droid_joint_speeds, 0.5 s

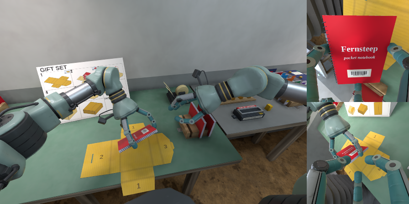R joints 109 89 -102 131 -80 50 -54, 407 -257 222, 43 69 -58, -4 -63 -78, 34, tips 0 -25 146, 22 12 146, -22 13 146. L joints 84 -2 -81 61 -102 117 59, 435 -123 127, -53 -25 -81, 67 46 -59, 120, tips 0 71 147, 58 -34 147, -57 -32 147. Torso joints 358. Base. Camera 105 -38 554, 72 -31 -62, -40 -92 0

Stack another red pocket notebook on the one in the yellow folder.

[-0.07, 0.03, 0.13, 0.09, -1.05, 0.39, 1.85, 0.76, 0.000, 0.000, 0.000, 0.000, 0.000, 0.000, 0.000, 0.000, 0.000, 0.13, -0.07, -0.30, 0.16, -0.12, -0.09, -1.21, 0.26, 0.000, 0.000, 0.000, 0.000, 0.000, 0.000, -0.002, -0.001, 0.002, -0.001, 0.000, 0.000, 0.000]
